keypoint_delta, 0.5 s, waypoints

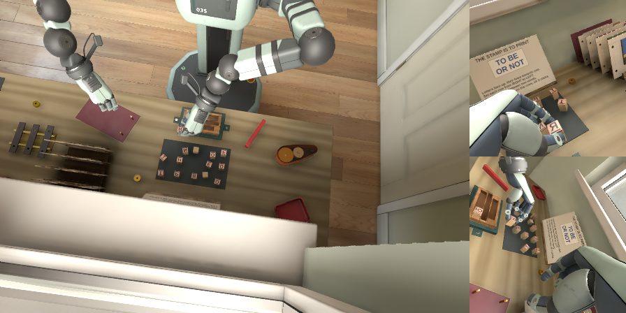R -288 849 407, 0 100 -4, 66 -3 -75, 12, tips 13 22 104, 13 57 105, 5 36 62, -8 34 55. L -92 949 376, -52 85 3, 10 3 99, 4, tips 13 -28 104, 13 -53 105, 5 -37 56, -9 -34 50. Base. Camera 1026, 8 95 29, 100 -8 0

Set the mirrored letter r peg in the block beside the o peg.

R500500500503500496497500503t500500500i500499500m500500500r500500500 L542505567499499497500500506t501490497i501510497m500499498r500499498 B500500500
